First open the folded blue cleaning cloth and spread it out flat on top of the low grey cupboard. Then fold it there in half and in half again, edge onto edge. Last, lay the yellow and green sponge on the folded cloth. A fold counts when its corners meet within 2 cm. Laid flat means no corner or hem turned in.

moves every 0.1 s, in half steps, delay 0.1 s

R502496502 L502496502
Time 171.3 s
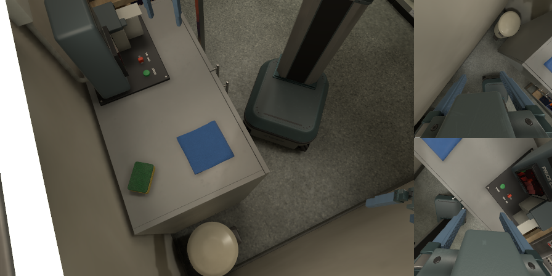C569 R468645402500600501407500536080e490582413 L598645262500600500407500536080e608582286

R500496488498500500500
R494496467494498501500
R489496441492496502500
R483496420492496502500
R480496408494496501500
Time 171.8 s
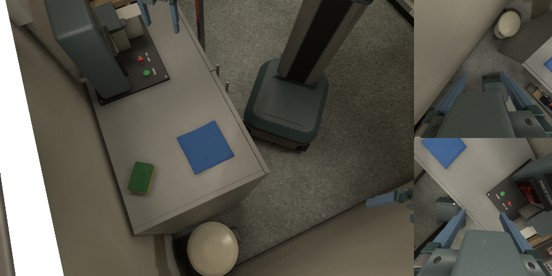C569 R466645389499600496406501534080e488582405 L598645262500600500407500536080e608582286

R479496404496496501500
R481496404496496501500
R481496404496496501500
R480496406496496503500
R480496406496496503500
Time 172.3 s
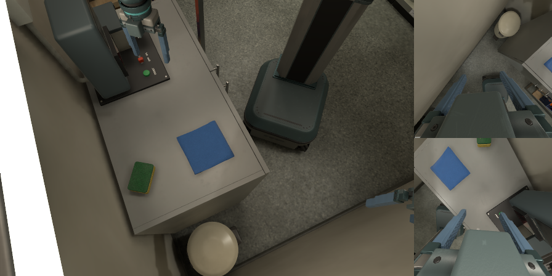C569 R460645363499600493405501531080e480582382 L598645262500600500407500536080e608582286

R481496404496494501500
R479496404496494501500
R479496404496496501500
R482496406496496501500
R480496406498496500500
